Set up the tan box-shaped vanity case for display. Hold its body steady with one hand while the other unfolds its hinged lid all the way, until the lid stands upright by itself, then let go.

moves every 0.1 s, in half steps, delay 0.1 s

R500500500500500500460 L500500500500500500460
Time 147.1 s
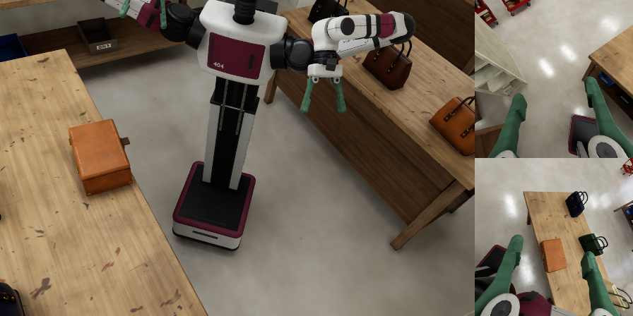C552 R455656487487573433402481498100e409643522 L587676434509573432401497485100e639636488

R497508494504502498500 L495508491502506500460
R492522483508506499500e496510500 L489522474504514500460
R487540470514508498500e492516479 L479538459506524501500
R484554462519512494500e489526454 L472550450508530503500e516580415
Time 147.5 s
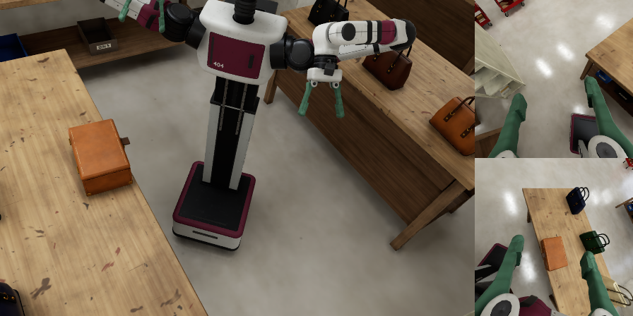C552 R453660484486577438402482500091e408645519 L584681430501575434400497495096e641642480

R483564460521514492500e489532471 L464562445507532505460e513604407
R482572464521516492500e489534495 L458572449507534505460e502616418
R483566476517516494500 L460566463505530505460
R487550490511514493500e496512530 L466548480503522504460
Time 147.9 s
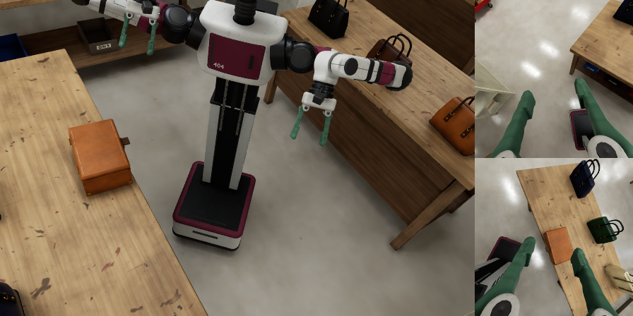C552 R449676476484587453401487509060e406653514 L576696419482579441402493519061e642667462

R490540497509512495500e500500550 L473538489503516504460
R490536499506510497500e493530473 L477534493503516504460
R493536493506510497500e490552434 L475538489503516504460
R488556482511516493500 L462558479505520505465
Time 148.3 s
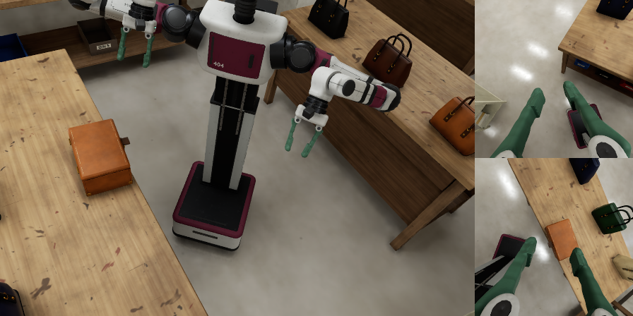C552 R447684475484590460402490517060e405659512 L570704417473579446406489532025e639682457

R482582482515522492500 L446578477507528509500
R481592492513526492500 L436584482507532511500
R482590502511528491500 L432582492505532509500
R483588508509530491500 L430578498503532508500
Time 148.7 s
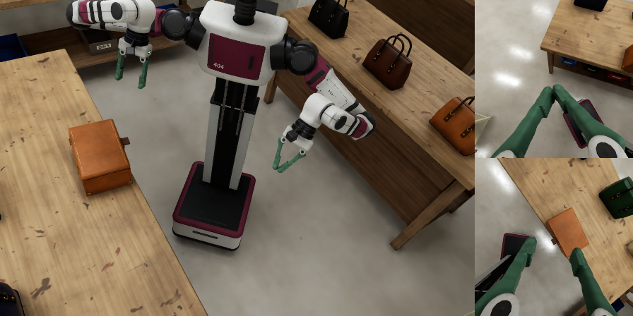C552 R444704472484595473406494535060e403673512 L557722412456579458417481552000e627711456

R485590510507530493500 L428576499501532510500
R487588508505530495500 L426572497501532510500
R487586508503530494500 L422570495499532510500
R487582510502530496500 L420568494495532509500
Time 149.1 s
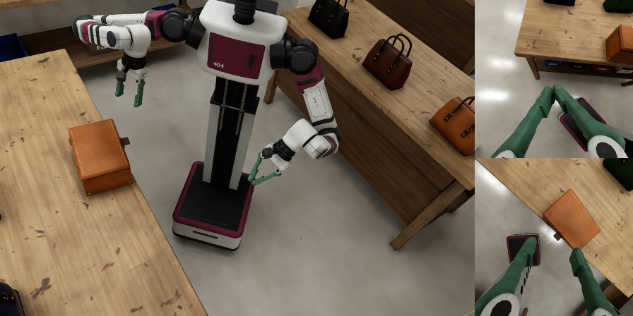C552 R440724474483597481417496556060e404688519 L540739411441576472434474570000e607732461

R488580515500528496500 L420564494493532509500
R490578515498528498500 L420562494491530509500
R490576515498528500500 L418564494487530508500
R492574515498526500500 L418566494485530504500
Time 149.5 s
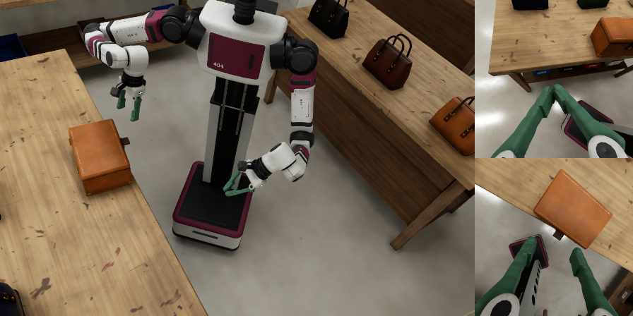C552 R437742477481597485431498573060e409702528 L521754410430570483455476586000e587740466

R494572515496524500500 L420566492484528502500
R496568516496524502500 L424568495482526500500
R498566516498524502500 L428570497480526498500
R500558516498520502500 L437568500480524496500
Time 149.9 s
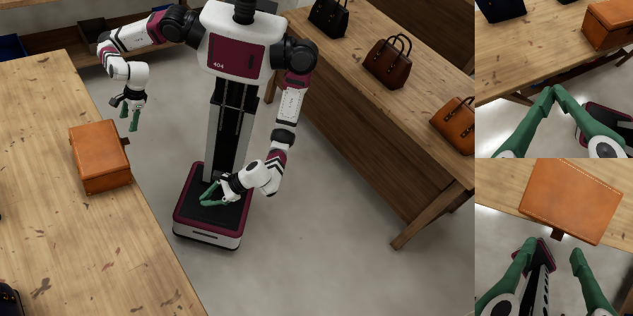C552 R436758480478597487446499584060e418715538 L503770409428568490475487596000e572741467

R502548514498518504500 L449560502483520494500
R505536511498514502500 L466546502487514494500
R505524509498508502500 L478532501489510495500
R503514504500504502500 L490520499493506495500
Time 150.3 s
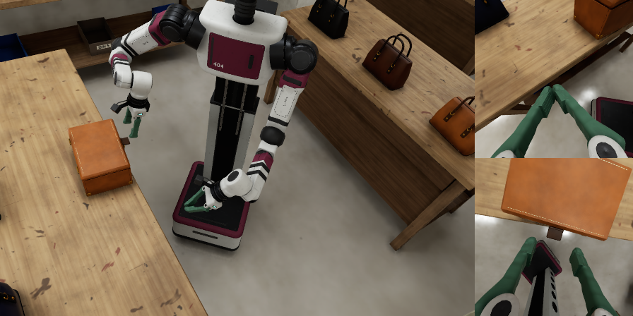C552 R437767483475596488456500590060e425723544 L494780410429570492487498599000e565739466

R502506502500502500500 L496508500
L500502498498500500500
hold
hold
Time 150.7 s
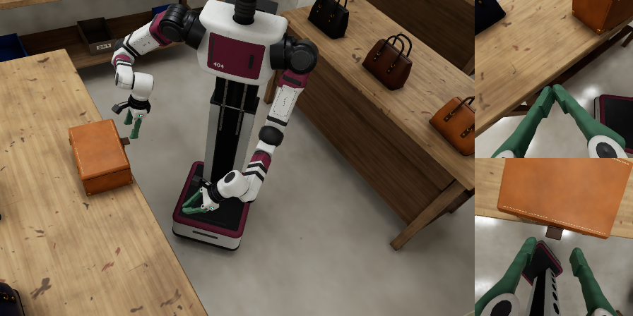C552 R437768483475596488456500590060e426723544 L494782410430571491488500599000e564739466

L500500500
R500502498
R497518496
R491538495
R487552494
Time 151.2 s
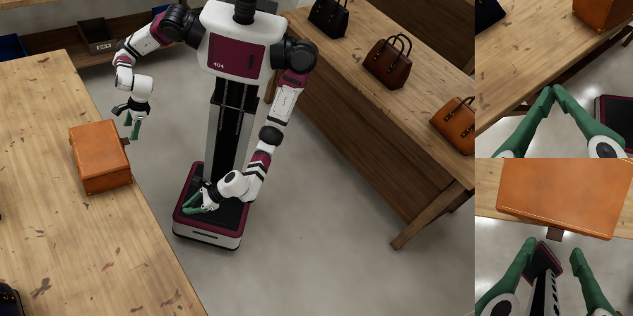C552 R436772482475596488456500590060e429725545 L494782410430571491488500599000e564739466

R487556492500500500460
R489548495500500500460
R490534497500500500460
R494522497498500500460
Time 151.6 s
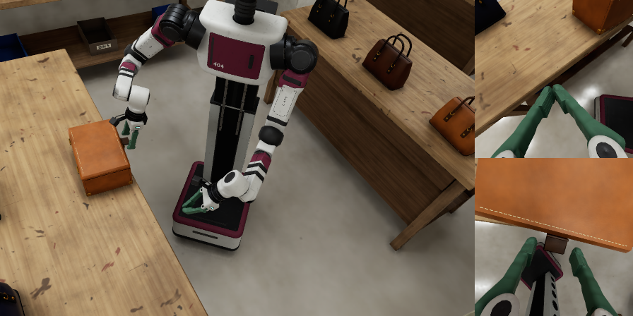C552 R433783481475596489456500590052e435730547 L494782410430571491488500599000e564739466

R498512498498500500460
R498506500500500500460
R500502500500500500465
hold
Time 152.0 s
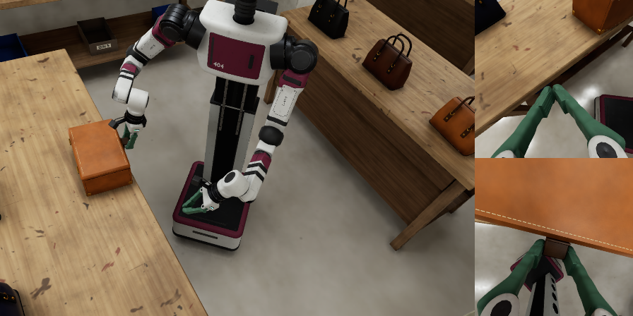C552 R433784481475596488456500590031e436730547 L494782410430571491488500599000e564739466

R500500500
hold
hold
R502500496500496502500
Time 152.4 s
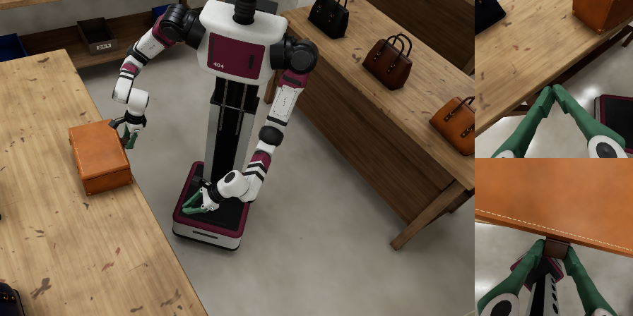C552 R433784481476596488456500590031e436730547 L494782410430571491488500599000e564739466

R505500491500492502500
R512500483500482500500
R517500476500474500500
R520500468500468500500
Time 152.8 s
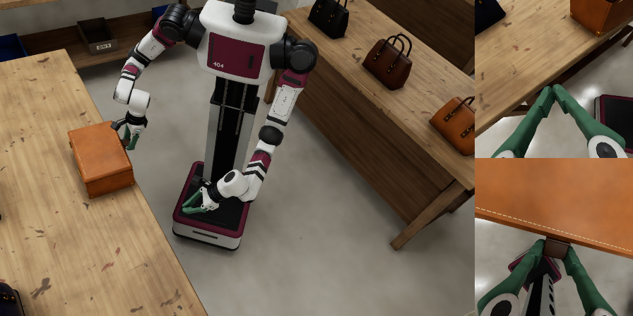C552 R435784478476596485446499584031e438732546 L494782410430571491488500599000e564739466

R520500464500466500500
R521500462498464498500
R519500462498464498500
R517500460498464498500
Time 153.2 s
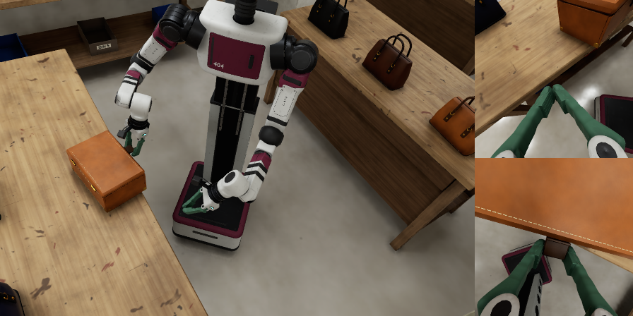C552 R439784470481596480425499566031e441736541 L494782410430571491488500599000e564739466

R515500458500464498500
R513500455500464500500
R512500455498466500500
R510500453498466498500
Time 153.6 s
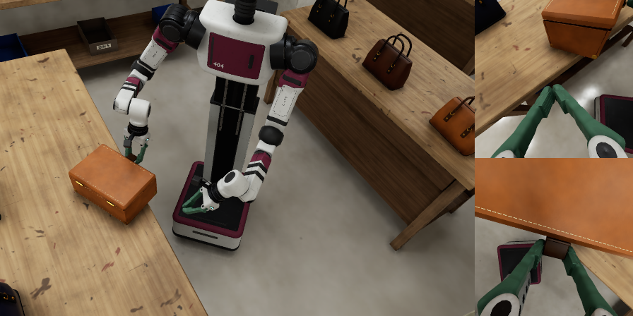C552 R442784460487596475410499543031e442738533 L494782410430571491488500599000e564739466

R510500451500464498500
R510502447500464500500
R509502445498466500500
R507502444500466500500
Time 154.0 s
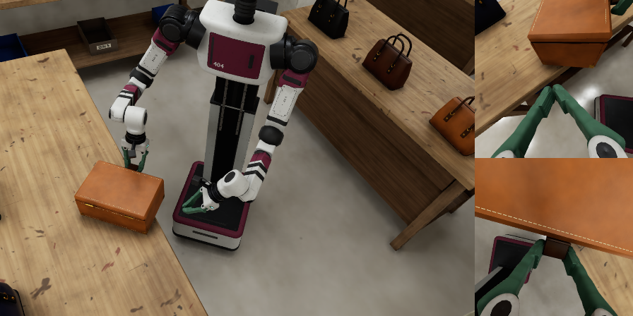C552 R444784449495596473401500516031e442739523 L494782410430571491488500599000e564739466

R507502442500466500500
R507502446500470498500
R506502452500474500500
R505502462498480500500
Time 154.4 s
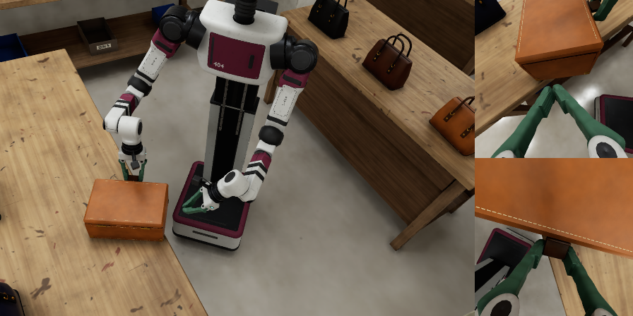C552 R446784437502596473400500492031e442739512 L494782410430571491488500599000e564739466

R503502472498486500500
R502502484500492500500
R499502492500496500500
hold
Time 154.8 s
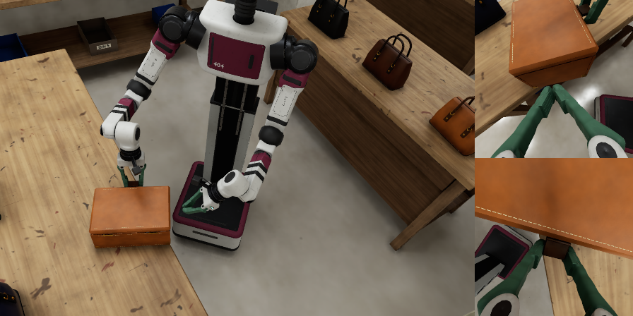C552 R446785433504596472401500485031e443738508 L494782410430571491488500599000e564739466

hold
hold
R500502498500500500521 L486514498
L470528496
R500502498498500500500 L463534493
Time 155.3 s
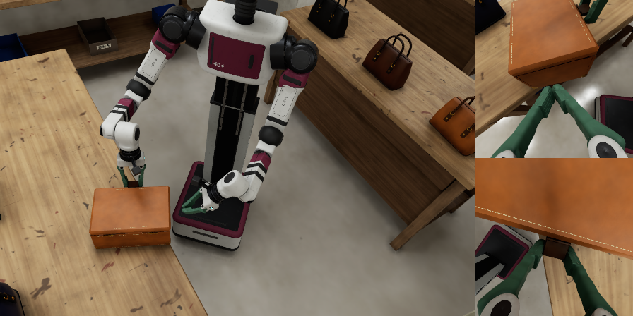C552 R446785433504596472401500485030e443738508 L492784410430571492488500599000e562738464

R500504498494500499500 L463536493
R500508500482500498500 L468528496
R498512502472502497500 L478520499500498500500
R498512502468502496500 L486512500
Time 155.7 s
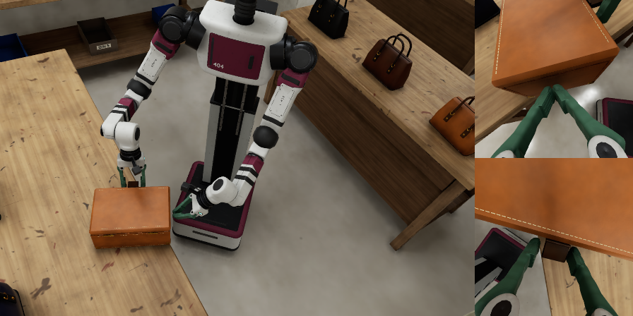C552 R446786432505593464401500485052e443740514 L484791409430571492488500599000e557734459

R500512502468502494500 L490508499
R500514502466502494500
R500516500466502496460
R500512500472502497460
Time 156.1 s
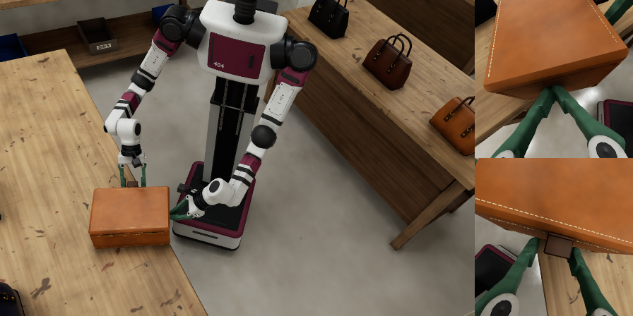C552 R446789433508581442401500486052e445741526 L483792409430571491488500599000e556732458

R498510500476502497460
R498506500486502498460
R500502502496500500460
R500500500498500500465
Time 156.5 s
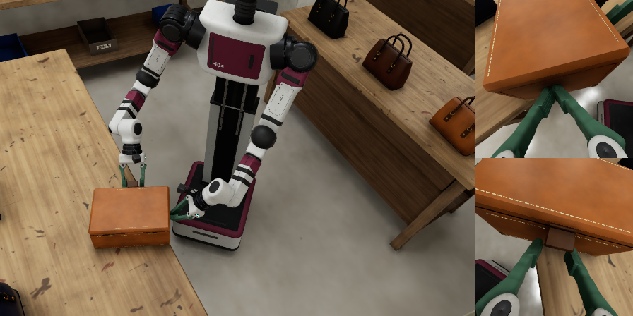C552 R446791433509572431401500487031e448741530 L482792409430571491487500599000e556732458

R500500500
hold
hold
L498500502
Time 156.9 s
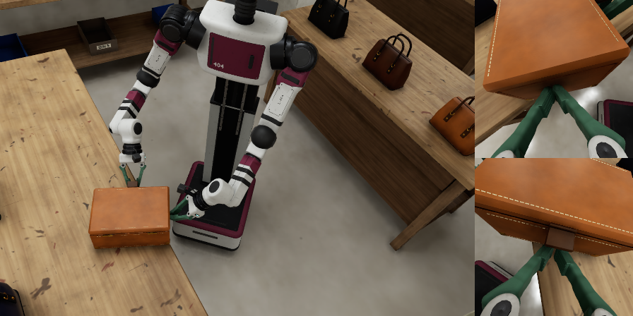C552 R446791433509572431401500488000e448742530 L482792409430571491487500599000e556732458

hold
hold
L500500500
hold
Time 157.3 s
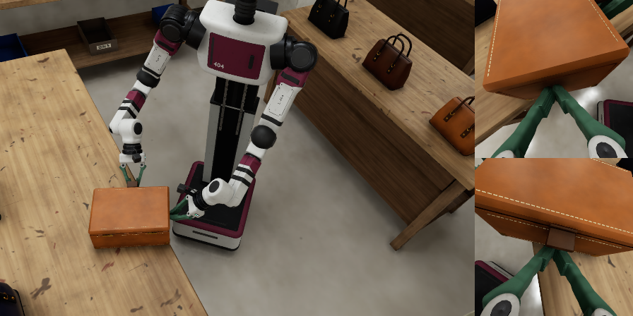C552 R446791433509572431401500488000e448742530 L482792409430571491487500599000e555733458

R500498500
R500486500 L498500500
R498472502500498502500
R498460502498498504500 L498498502
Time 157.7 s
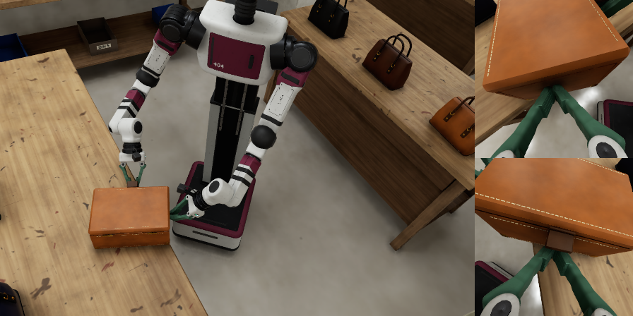C552 R446787433509572431401500487000e446741530 L482792409430571491487500599000e555732458

R500450498496496503500
R501434492492494503500 L498500502
R502424486492494503500 L498500500
R503422478492494503500
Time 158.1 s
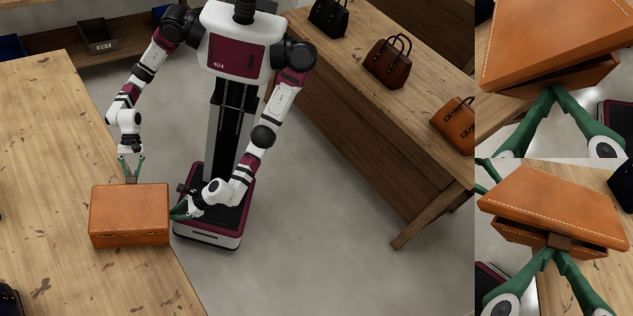C552 R446774432509568428401496484000e440738532 L482792409430571491487500599000e555732458

R502424470492494503500
R503426462489492505500 L498500500
R505430458489492505500
R506432454489494505500
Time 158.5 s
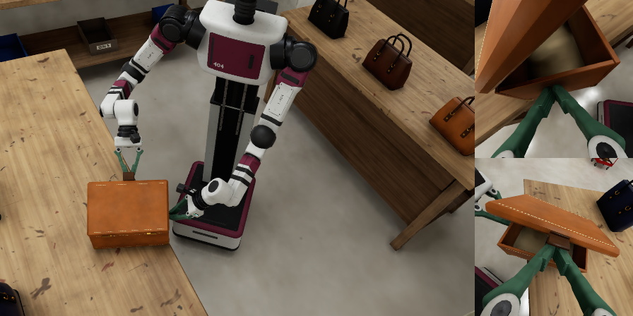C552 R447757424511563423403492479000e434734525 L482792409430571491487500599000e555732458

R504434450489494505500
R507438446489492505500
R507444442489492505500 L498500500
R508450436489494505500
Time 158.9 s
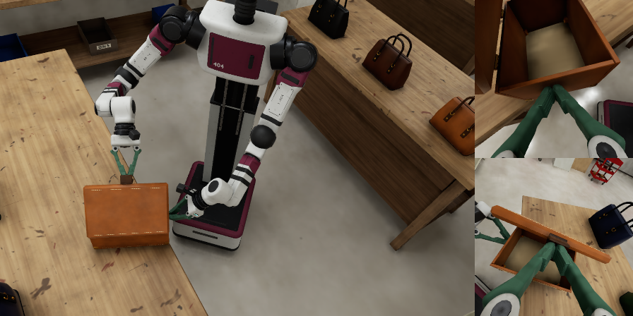C552 R448744412513558419404486474000e431732512 L482792409430571491487500599000e555732458

R506456432491494505500
R507464428491494505500
R509470427489494505500
R509476425489494505500
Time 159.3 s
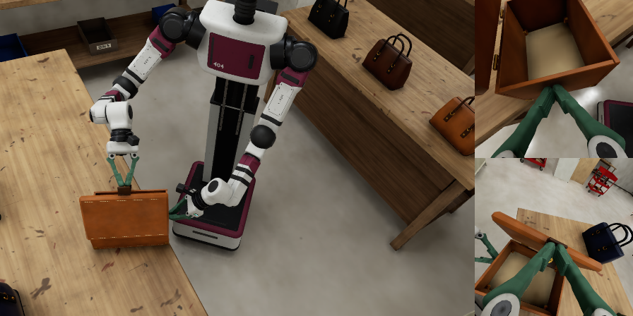C552 R450735396515552416406481471000e434730497 L482792409430571491487500599000e555732458

R507484424491494505500 L498500500
R506492430491496505500
R507498442492496503500
R505500456494498503500
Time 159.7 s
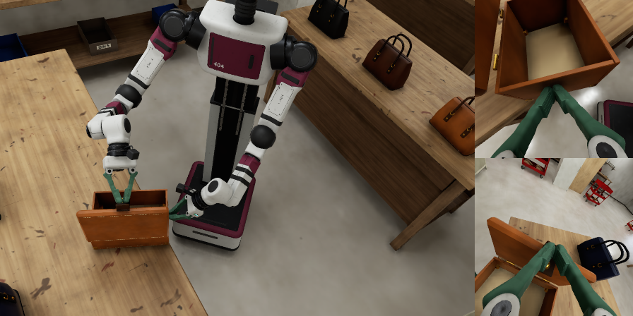C552 R452733381518547414408476468000e439727485 L481792409430571491487500599000e555732458

R502502466496498503500
R501504478 L498500500
R500502486500500500500
R499502492502500500500
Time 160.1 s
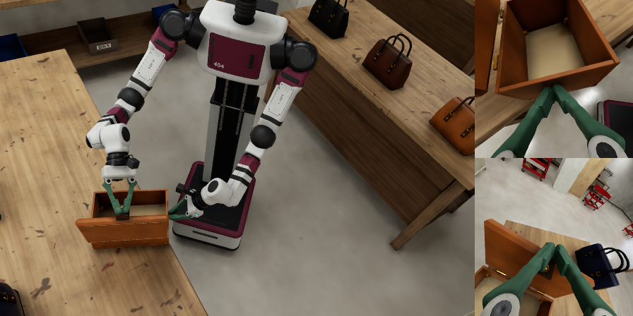C552 R452733375518546413409474468000e441726480 L481792409430571491487500599000e555732457

hold
hold
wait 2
R497488510
R493476523
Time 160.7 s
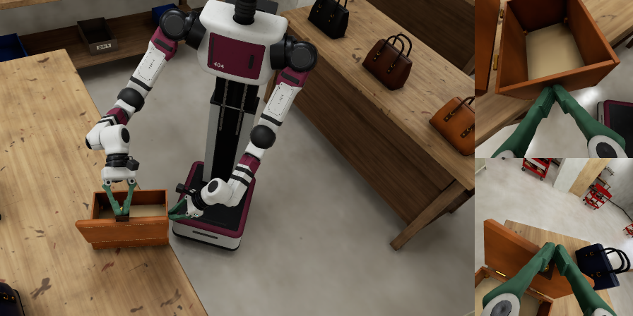C552 R452732376518547413409474467000e441725480 L481792409430571491487500599000e555732457

R485470540504502500500 L508490501
R476476551510502501500 L520478502500500500540
R461516554520504500500 L537464507500500500540
R450560550530508500536 L551450508500500500540
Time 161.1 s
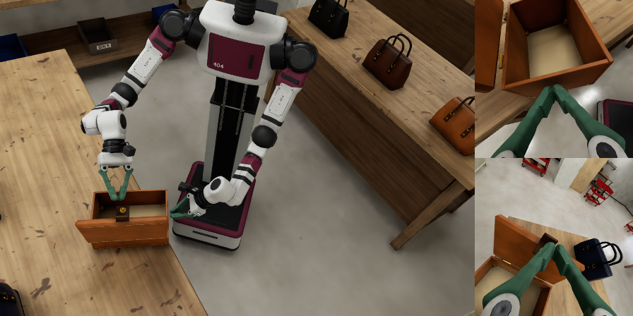C552 R446730386516554417408476467000e434724486 L486787409430571491487500599001e559736462

R444584544532510500500 L558444507500500500540
R445588538532510498500 L556446507500502500540
R447590538533510496500 L548452506502502500540
R447590538531512496500 L540460505502502500540
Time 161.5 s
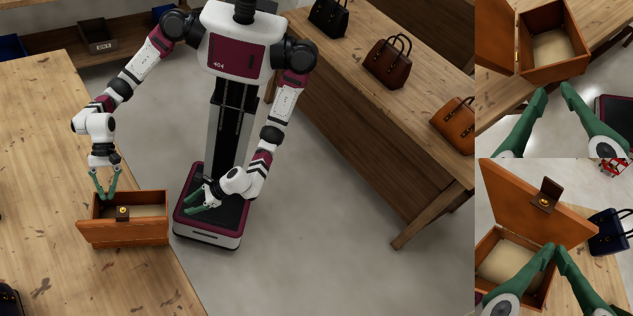C552 R434749395511572432406486470008e430724490 L498775411430571491487501599033e567741468

R447588538529514495500 L528472503502502500540
R449586540527516493500 L516484502502500500538
R453578537523516493500 L508492501
R458568531519516494500
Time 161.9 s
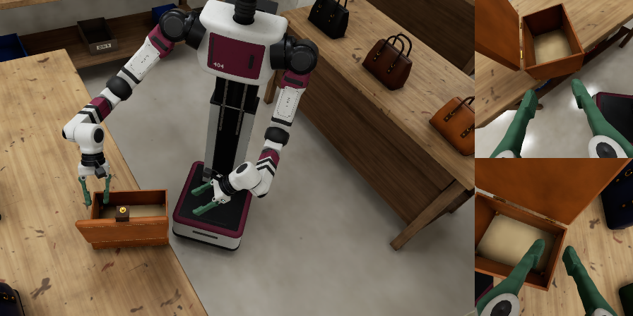C552 R423768403509584447402497479036e430724491 L502771411430571491487500599069e570741468

R469550524514514498500
R480532518510510499500
R489518509504506498500
R496508503502504500500
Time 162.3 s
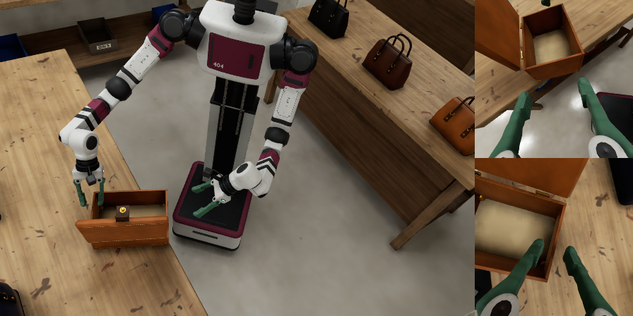C552 R418777407507588453401500486036e430723491 L502771411430571492488500599080e570741468

R498502502
hold
R500500500
hold
R502502498
R503516492
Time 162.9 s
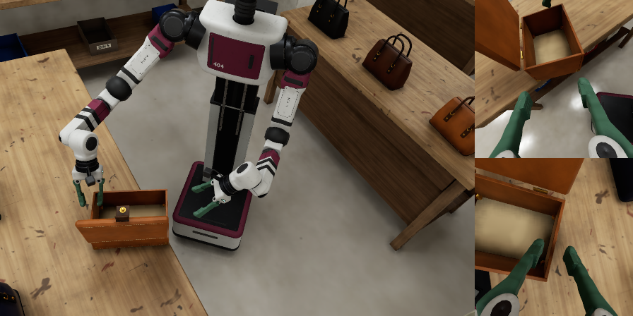C552 R417777407506588453401500487036e430723490 L502771411430571492488500599080e570741468

R502530484
R503540478
R503544476500500500464
R502536480
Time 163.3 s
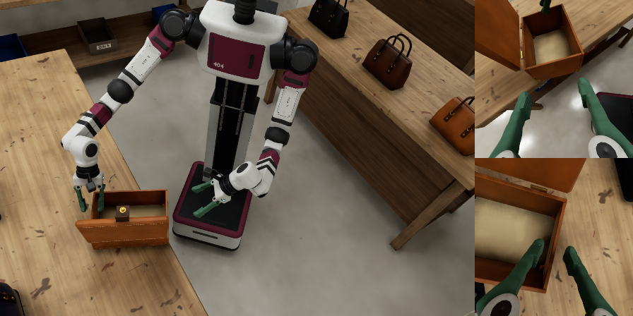C552 R418784403506588454401500487036e434722483 L502771411430571491488500599080e570741468

R501526488
R501516494
R500508496
hold
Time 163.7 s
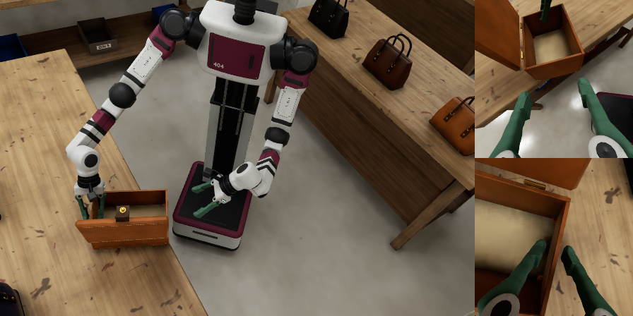C552 R418790401506588453401500487021e436720478 L502771411430571491488500599080e570741468

hold
hold
R495500509500506500500
R489502523500510500500
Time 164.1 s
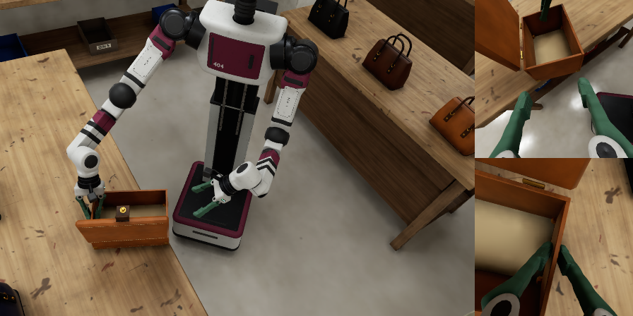C552 R418790401506588453401500488007e435720479 L502771411430571492488500599080e570741468

R481502540500514500500
R477500558500518500500
R471500573500524500500
R468500583500528500500 L500500502
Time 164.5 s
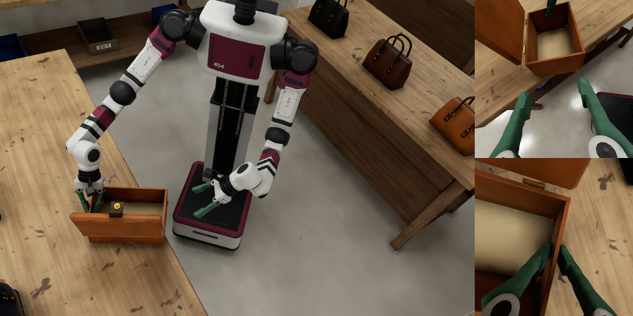C552 R414790410499588453400500501006e432727494 L502771411430571492488499599080e570741468

R467500587500530500500
R469500587500528500500
R471500587500528500500
R473500587502530500500
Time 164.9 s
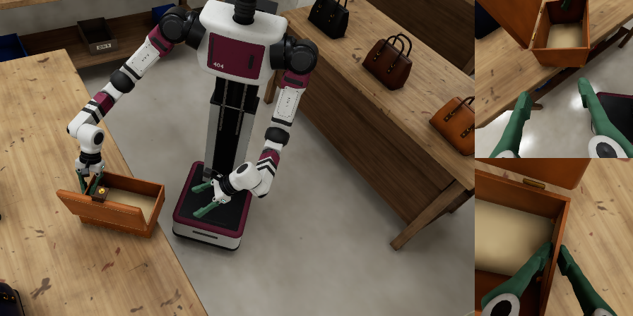C552 R407790430489588454403500524006e428729514 L502771411430571492488499599080e570741468

R473500587502530500500
R475500588502530500500
R479500588502530500500
R479500588502532500500
